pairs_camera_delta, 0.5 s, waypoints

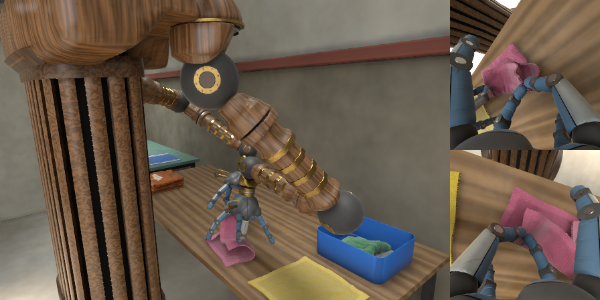R 55 339 1145, -14 98 17, -9 -18 98, 1, tips 0 -11 176, 115 0 177, 0 9 175, -129 0 171. L 27 272 1303, -27 94 -19, -59 -1 81, 0, tips 0 12 175, 116 0 177, -1 -8 173, -129 0 171. Base. Camera 649, -4 -98 -22

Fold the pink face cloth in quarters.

R: position x=-1 y=+0 z=+0 rotation rx=+0.0 ry=+0.1 rz=+0.0 grip=-1 thumb thumb_x=+0 thumb_y=+13 thumb_z=-8 index index_x=+0 index_y=+0 index_z=+0 middle middle_x=+0 middle_y=-20 middle_z=-14 ring ring_x=-1 ring_y=+0 ring_z=+0 | L: position x=+0 y=-1 z=+1 rotation rx=+0.0 ry=-0.1 rz=+0.0 thumb thumb_x=+0 thumb_y=-12 thumb_z=-8 index index_x=+0 index_y=+0 index_z=+0 middle middle_x=+0 middle_y=+15 middle_z=-11 ring ring_x=-1 ring_y=+0 ring_z=-1 | base forward=+0 left=+0 turn_left=+0.0
